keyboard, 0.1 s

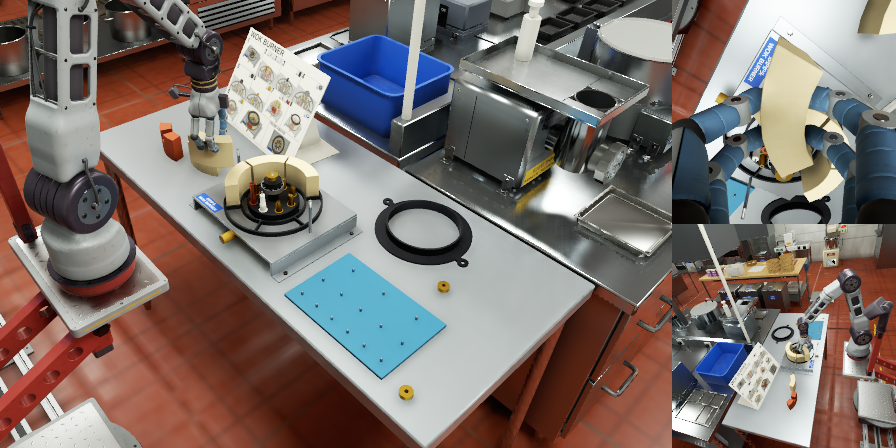R -285 795 1238, -1 100 2, 19 -2 98, 27, tips 18 -21 145, 18 23 145, -18 22 145, -18 -21 145. Base. Camera 1012, 2 65 76, 100 -3 0

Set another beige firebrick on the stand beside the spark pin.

> d20 s18 q3 x15
